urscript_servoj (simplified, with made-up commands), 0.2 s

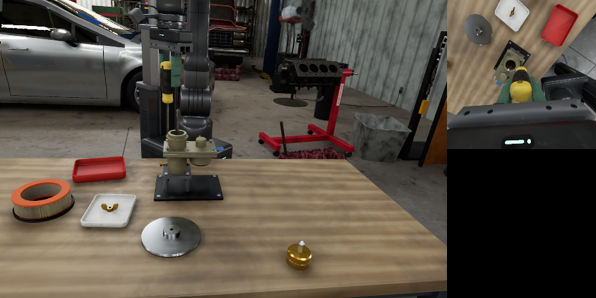R joints 46 10 82 0 87 48, 279 -326 291, 0 -1 -100, -100 8 0, 31. Torso joints 385. Base. Camera 863 -846 439, -56 73 -39, 77 63 7
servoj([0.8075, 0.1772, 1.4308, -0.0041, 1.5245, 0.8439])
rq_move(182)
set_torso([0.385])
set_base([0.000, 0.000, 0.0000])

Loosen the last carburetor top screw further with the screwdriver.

servoj([0.8075, 0.1842, 1.4275, 0.0050, 1.5243, 1.3059])
rq_move(204)
